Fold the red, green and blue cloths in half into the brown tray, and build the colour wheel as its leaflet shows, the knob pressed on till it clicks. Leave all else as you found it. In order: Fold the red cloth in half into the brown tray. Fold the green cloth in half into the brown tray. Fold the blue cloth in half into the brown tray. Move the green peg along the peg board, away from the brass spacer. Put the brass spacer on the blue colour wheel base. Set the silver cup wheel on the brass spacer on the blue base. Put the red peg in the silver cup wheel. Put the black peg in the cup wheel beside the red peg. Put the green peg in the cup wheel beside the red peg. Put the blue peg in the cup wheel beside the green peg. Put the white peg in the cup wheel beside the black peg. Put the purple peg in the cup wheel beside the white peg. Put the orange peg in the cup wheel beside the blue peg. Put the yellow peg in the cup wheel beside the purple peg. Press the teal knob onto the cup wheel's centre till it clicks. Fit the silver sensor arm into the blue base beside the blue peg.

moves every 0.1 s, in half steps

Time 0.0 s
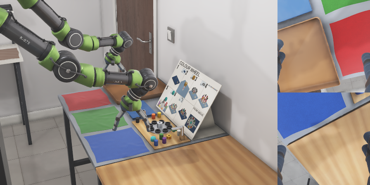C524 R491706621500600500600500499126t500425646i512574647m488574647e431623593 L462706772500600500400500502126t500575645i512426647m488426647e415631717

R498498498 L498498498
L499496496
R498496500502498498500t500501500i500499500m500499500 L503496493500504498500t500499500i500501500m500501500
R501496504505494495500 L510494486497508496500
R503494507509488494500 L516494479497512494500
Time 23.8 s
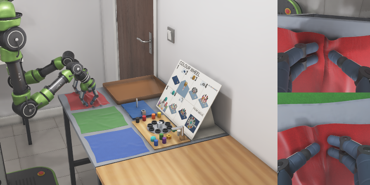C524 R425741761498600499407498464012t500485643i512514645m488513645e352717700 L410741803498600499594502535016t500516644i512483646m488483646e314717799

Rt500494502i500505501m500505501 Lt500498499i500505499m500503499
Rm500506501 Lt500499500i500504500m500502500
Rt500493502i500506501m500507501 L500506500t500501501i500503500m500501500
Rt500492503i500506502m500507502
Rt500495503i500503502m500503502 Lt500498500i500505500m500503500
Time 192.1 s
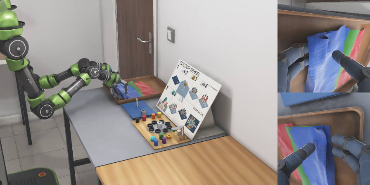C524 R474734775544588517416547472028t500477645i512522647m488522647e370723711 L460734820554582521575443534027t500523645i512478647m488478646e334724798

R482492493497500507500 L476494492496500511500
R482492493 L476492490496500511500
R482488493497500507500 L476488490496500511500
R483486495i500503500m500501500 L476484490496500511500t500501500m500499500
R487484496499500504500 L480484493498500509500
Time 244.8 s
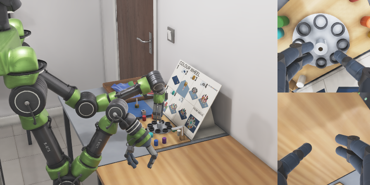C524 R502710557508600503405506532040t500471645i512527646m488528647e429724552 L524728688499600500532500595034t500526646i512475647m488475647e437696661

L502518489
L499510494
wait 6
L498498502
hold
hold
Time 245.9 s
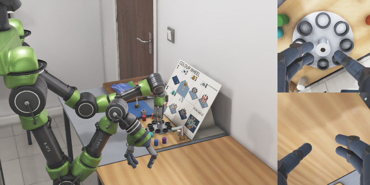C524 R502710557508600503405506532040t500471645i512527646m488528647e429724552 L525730686499600500532500595034t500526646i512475647m488475647e436696660

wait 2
L498500500
L498504500
L498508500500500498500
L498510500
L498512500
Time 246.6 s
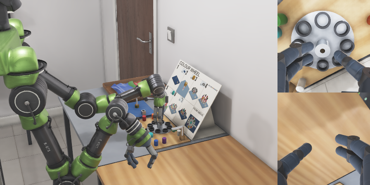C524 R502710557508600503405506532040t500471645i512527646m488528647e429724552 L525732687500600500532500595034t500526646i512475647m488475647e436697660

L498512500
L498514500
L498512500
L498512500
L498510500
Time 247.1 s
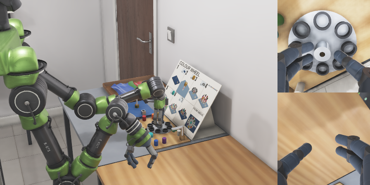C524 R502710557508600503405506532040t500471645i512527646m488528647e429724552 L525735687500600500532500595034t500526646i512475647m488475647e435697660

hold
L498502500
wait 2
Lt500493500i500505500m500506500
hold
Li500505500m500506500
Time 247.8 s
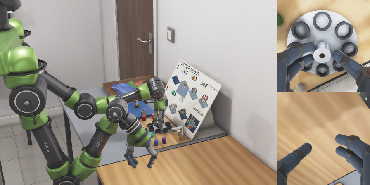C524 R502710557508600503405506532040t500471645i512527646m488528647e429724552 L525736687500600500532500595026t500522646i512478647m488478647e435698660

Lt500493500i500505500m500507500
Lt500493500i500505500m500506500
Lt500498499i500501499m500503499
Lt500496498i500503499m500504498
Lt500492496i500506498m500506497
Lt500490496i500507498m500507497
Li500507498
Lm500507498
Li500507498
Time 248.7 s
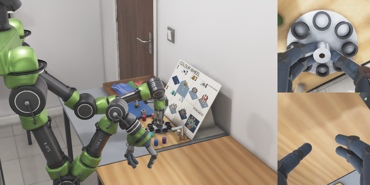C524 R502710557508600503405506532040t500471645i512527646m488528647e429724552 L525736687500600500532500595019t500517645i512480647m488482647e435698660

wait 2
L498494500
L498488500
L498476500
L496464501
L496454501
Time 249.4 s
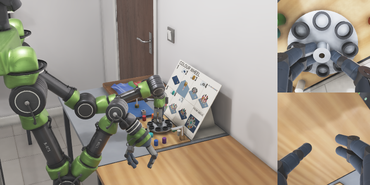C524 R502710557508600503405506532040t500471645i512527646m488528647e429724552 L525732687500600500532500595019t500517645i512480647m488482647e436697660

L496446503
L488442514500502500500
L481442530500504500500
L472450546500504500500
L468460557500506500500
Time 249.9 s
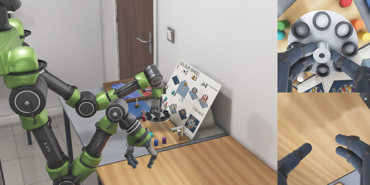C524 R502710557508600503405506532040t500471645i512527646m488528647e429724552 L522721692500600500534500594019t500517645i512480647m488482647e436696662

L467472561500506500500
L467482561500506500500
L467486561500506500500
L467488563500506500500
L465490565500506500500
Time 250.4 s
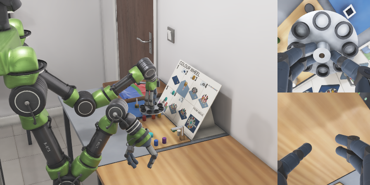C524 R502710557508600503405506532040t500471645i512527646m488528647e429724552 L515717706500600500539500592019t500517645i512480647m488482647e433698669

L465492565500506500500
L464492568500506500500
L466492567500506500500
L466492567500506500500
L466494567500506500500
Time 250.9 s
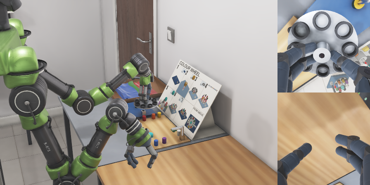C524 R502710557508600503405506532040t500471645i512527646m488528647e429724552 L508716720500600500543500590019t500517645i512480647m488482647e429700675

L464494568500506500500
L466496567500506500500
L466498567502506500500
L467502565502506500500
L469504561
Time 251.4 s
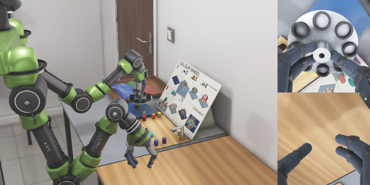C524 R502710557508600503405506532040t500471645i512527646m488528647e429724552 L500716735500600500547500588019t500517645i512480647m488482647e425701682

L471506554
L476508545500502500500
L481508538
L487504527
L489500516t500492497i500508497
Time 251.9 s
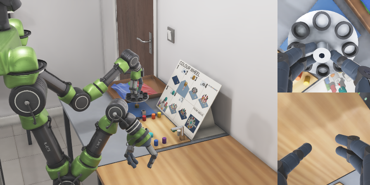C524 R502710557508600503405506532040t500471645i512527646m488528647e429724552 L496718744500600500548500588019t500517645i512480647m488482647e422701687

L493498507
hold
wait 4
L500496498
L499496496
hold
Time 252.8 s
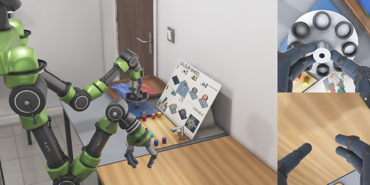C524 R502710557508600503405506532040t500471645i512527646m488528647e429724552 L496718745500600500548500588019t500517645i512481646m488483647e422701687

hold
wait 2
L498498500500502500500
L500498500498502500500
L500500500
L500502500496502501500
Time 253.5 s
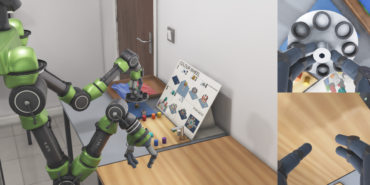C524 R502710557508600503405506532040t500471645i512527646m488528647e429724552 L496719745500600499549501587019t500517645i512481646m488483647e422701687

L498504500
L498506500
L498508498
L500510498
L500510498
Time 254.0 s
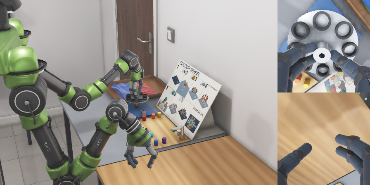C524 R502710557508600503405506532040t500471645i512527646m488528647e429724552 L496721745499600498549502587019t500517645i512481646m488483647e422701688

L498510498
L498510498
L498510498
L498510498
L498510498
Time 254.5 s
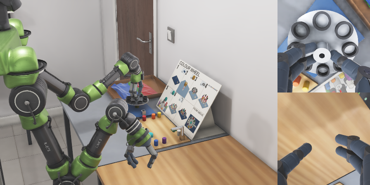C524 R502710557508600503405506532040t500471645i512527646m488528647e429724552 L496724745499600498549502587019t500517645i512481646m488483647e421702687

L498510500
L498510500
L498512498
L500512498
L500512498
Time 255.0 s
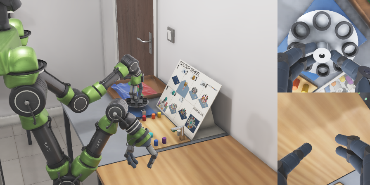C524 R502710557508600503405506532040t500471645i512527646m488528647e429724552 L496727745499600498549502587019t500517645i512481646m488483647e420702687

L500510498
L498510498
L498510498
L498508498
L498504498
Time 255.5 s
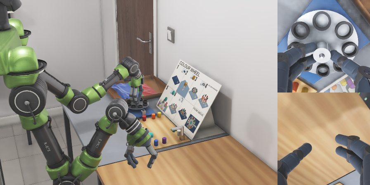C524 R502710557508600503405506532040t500471645i512527646m488528647e429724552 L496730745499600498549502587019t500517645i512481646m488483647e420703686

L498502500
hold
Lt500493498m500508497
hold
hold
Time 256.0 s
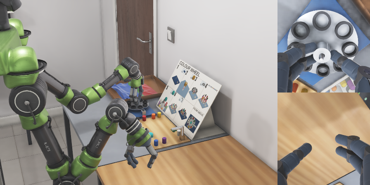C524 R502710557508600503405506532040t500471645i512527646m488528647e429724552 L496731745499600498549502587019t500517646i512481646m488483647e419703686

hold
L500498498
hold
L500500498
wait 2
L498500498t500496499i500504499m500504499
Lt500499500i500500501m500500501
Lt500502500i500498500m500498500
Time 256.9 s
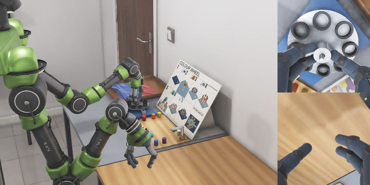C524 R502710557508600503405506532040t500471645i512527646m488528647e429724552 L496731745500600498549502587020t500518646i512480647m488482647e419703686

Lt500503500i500497500m500497500
Lt500504499i500496499m500496499
Lt500504500i500496500m500496500
Lt500504500i500499500
Lm500498500
Lt500501500
hold
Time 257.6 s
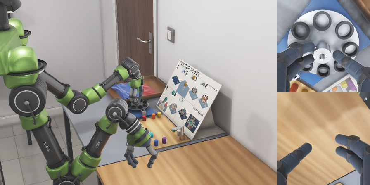C524 R502710557508600503405506532040t500471645i512527646m488528647e429724552 L496731745499600498549502587030t500524646i512477646m488477647e419704686

hold
L498492500
L498484500
L498470500
L499462494500498500500
L505458475500490500500
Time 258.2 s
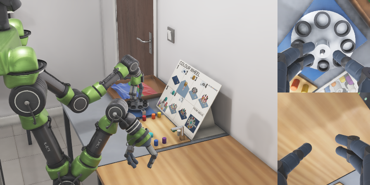C524 R502710557508600503405506532040t500471645i512527646m488528647e429724552 L496726745500600498549502587030t500524646i512477646m488477647e420703686

L509464451500480500500t500499500
L513472439500470500500i500501500m500501500
L514482434502464502500i500499500
L513490437502462502500t500496499i500503500m500503500
L513494439502460502500t500498500
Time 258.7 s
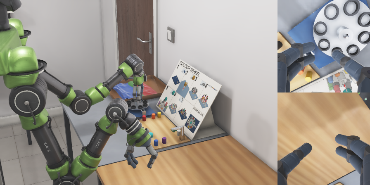C524 R502710557508600503405506532040t500471645i512527646m488528647e429724552 L499722732500600499527501596027t500522645i512478646m488479647e424702681

L511498441500460500500t500497499
L513502439500460500500t500499500i500503500m500502500
L513508437502462500500t500497499m500502499
L514514434502464502500t500501500i500499500m500501500
L515518430500470502500t500498499i500502499m500503499
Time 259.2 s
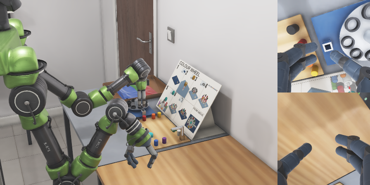C524 R502710557508600503405506532040t500471645i512527646m488528647e429724552 L503723718500600500498500600022t500520645i512481646m488481646e428701674

L515522428500478500500t500501501i500500501m500500501
L513526437500486500500i500501501
L507528452i500500501
L505524473
L502518487
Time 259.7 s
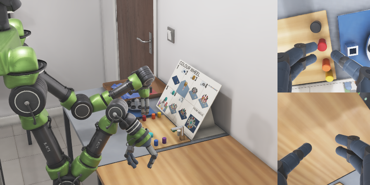C524 R502710557508600503405506532040t500471645i512527646m488528647e429724552 L505729707500600500489500599022t500520646i512481647m488481647e429702668

L500510498
L498504500
hold
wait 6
L496500501500498500500
L496502503
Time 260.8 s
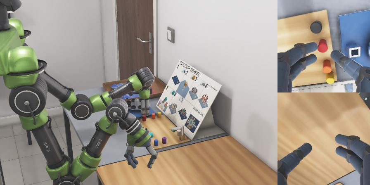C524 R502710557508600503405506532040t500471645i512527646m488528647e429724552 L505730707500600500489500599022t500521646i512481647m488481647e429702668

L496506503
L498508500
L498512500
L498512500
L496512501
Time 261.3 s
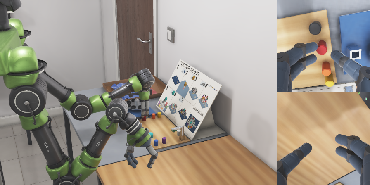C524 R502710557508600503405506532040t500471645i512527646m488528647e429724552 L505732708500600500489500599022t500521646i512481647m488481647e428703668

L498512500500500498500
L498512500
L498512500
L498510500
L498506498
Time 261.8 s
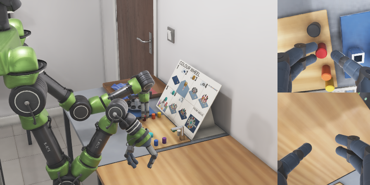C524 R502710557508600503405506532040t500471645i512527646m488528647e429724552 L505735708500600500489500599022t500521646i512481647m488481647e427704668

hold
hold
hold
Lt500495500i500506500m500506500
hold
Lt500495500i500506500m500506500
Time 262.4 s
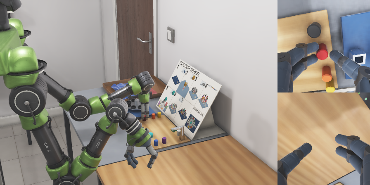C524 R502710557508600503405506532040t500471645i512527646m488528647e429724552 L505736707500600500489500599016t500517646i512484647m488484647e427704668

Lt500494500i500507500m500506500
Lt500498499i500502499m500502499
Lt500495498i500504498m500504498
Lt500494497i500505497m500505497
Li500506498m500506498
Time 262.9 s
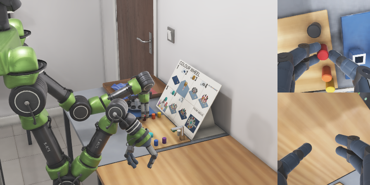C524 R502710557508600503405506532040t500471645i512527646m488528647e429724552 L505736707500600500489500599011t500515645i512487647m488487647e427704668

Lt500494498
hold
hold
L498494500
L498486500
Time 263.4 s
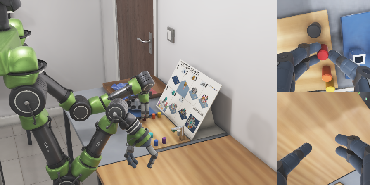C524 R502710557508600503405506532040t500471645i512527646m488528647e429724552 L505735707500600500489500599011t500515645i512487647m488487647e427704668

L498472500
L498460502
L499442508
L499430516500502500500
L500432533500504500500
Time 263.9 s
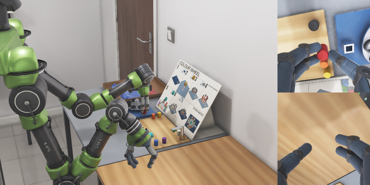C524 R502710557508600503405506532040t500471645i512527646m488528647e429724552 L505724709501600500489500599011t500515645i512487647m488487647e429702669

L501444551500508502500
L503464571502510502500
L504478587502512500500
L503492595502514500500
L502496597502514500500
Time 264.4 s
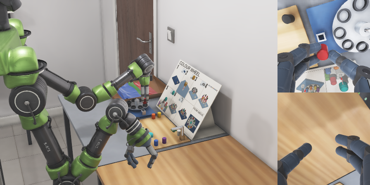C524 R502710557508600503405506532040t500471645i512527646m488528647e429724552 L506718726500600501497499600011t500515645i512487647m488487647e433696677

L502500597502514500500
L503502593502514500500
L502510589502510500500
L503518581502506498500
L501526561
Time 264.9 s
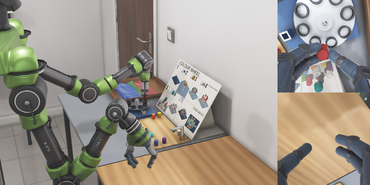C524 R502710557508600503405506532040t500471645i512527646m488528647e429724552 L507720744499600501505499600011t500515645i512487647m488487647e433690687

L499530539502502498500
L499526516
L499520506
hold
hold
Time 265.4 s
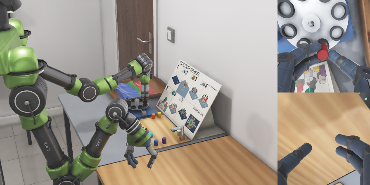C524 R502710557508600503405506532040t500471645i512527646m488528647e429724552 L507726750500600502506498600011t500515645i512487647m488487647e433689689

hold
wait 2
L498500498498500500500
L496502499
L496504501496500501500
L496506501
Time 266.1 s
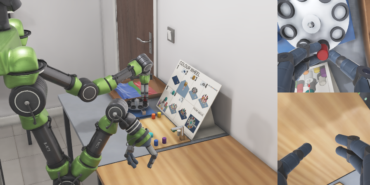C524 R502710557508600503405506532040t500471645i512527646m488528647e429724552 L507727750500600500506500600011t500515645i512487647m488487647e433689689

L498506500
L500508498
L500508498
L498508498
L498506498
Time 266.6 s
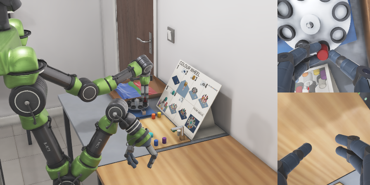C524 R502710557508600503405506532040t500471645i512527646m488528647e429724552 L507729750500600500506500600011t500515645i512487647m488487647e433689690

L498504498
L498502498
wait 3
Lt500496499i500504499m500504499
Lt500499500i500502500m500501500
Lt500501500i500499500m500499500
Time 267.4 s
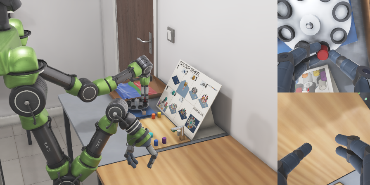C524 R502710557508600503405506532040t500471645i512527646m488528647e429724552 L507729750500600500506500600012t500516646i512487647m488487647e432690689

Lt500502500i500498500m500498500
Lt500503500i500496500m500497500
Lt500503500m500497500
hold
Lt500500499i500498499m500498499
hold
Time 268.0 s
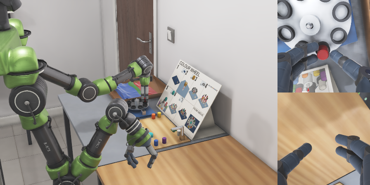C524 R502710557508600503405506532040t500471645i512527646m488528647e429724552 L507729750500600500506500600019t500519645i512482647m488483647e432690689

Lt500499500
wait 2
L498492498
L498484498
L498474498
L497468494500502500500
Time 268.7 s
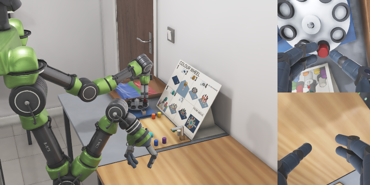C524 R502710557508600503405506532040t500471645i512527646m488528647e429724552 L507727750500600500506500600019t500518646i512482647m488482646e433689690

L493466473500508500500
L486470448500514500500
L480480426500518500500
L478486417500520500500
L477492411500522500500
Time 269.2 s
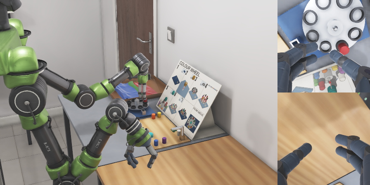C524 R502710557508600503405506532040t500471645i512527646m488528647e429724552 L504722737500600500517500598019t500518646i512482647m488482646e430696684

L477496411500522500500
L477500411498522500500
L478504413498522500500
L478512413498522500500
L478518413500520500500
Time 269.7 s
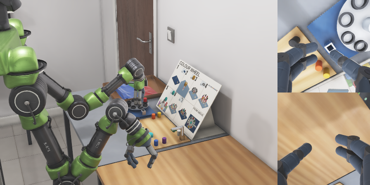C524 R502710557508600503405506532040t500471645i512527646m488528647e429724552 L500723717500600500534500594019t500518646i512482647m488482646e423706674

L478522417500516500500
L479524422500510500500
L484526438498506500500
L488528457
L494522477498502500500
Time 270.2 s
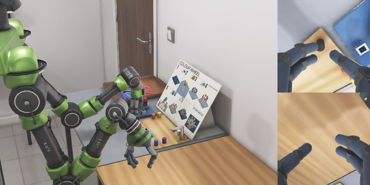C524 R502710557508600503405506532040t500471645i512527646m488528647e429724552 L497729703500600500540500592019t500518646i512482647m488482646e416712666

L496518491
hold
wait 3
L498500500
L498502500
L498506500
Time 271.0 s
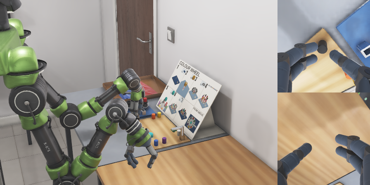C524 R502710557508600503405506532040t500471645i512527646m488528647e429724552 L497731703500600500540500592019t500518646i512482647m488482646e415713665

L500508498502500500500
L500510498
L500512498
L498514500
L498514500
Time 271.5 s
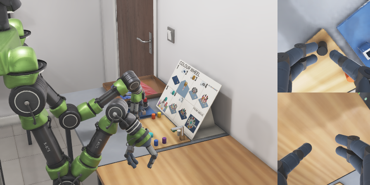C524 R502710557508600503405506532040t500471645i512527646m488528647e429724552 L497733703500600500540500592019t500518646i512482647m488482646e414713665

L498512500
L498510500
L498508500
hold
hold
